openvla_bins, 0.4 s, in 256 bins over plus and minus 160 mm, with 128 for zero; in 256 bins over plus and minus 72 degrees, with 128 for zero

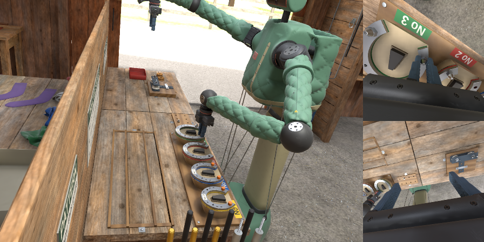R -177 -569 1738, -15 88 45, -19 -47 86, 110. L 106 69 1539, -15 88 45, 46 46 -76, 14. Base. Camera 1664, 15 -88 -44

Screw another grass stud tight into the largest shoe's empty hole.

128 128 128 128 128 128 255 128 128 128 115 203 166 22 128 128 128
